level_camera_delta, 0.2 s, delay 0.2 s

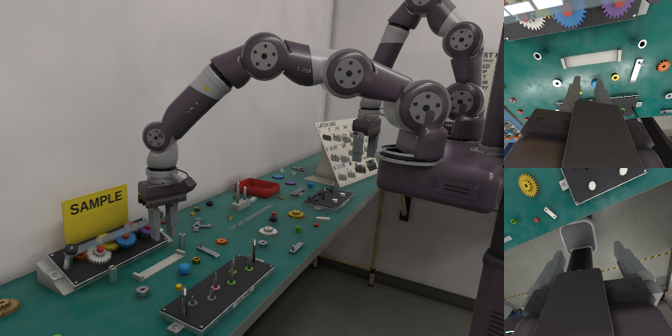R 378 238 1172, 0 100 0, 67 0 74, 94. L -191 352 775, 0 100 0, 77 0 64, 29. Base. Camera 450, 1 24 97, 100 -4 0

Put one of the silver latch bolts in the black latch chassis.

R500500501 L500500501 B560397549
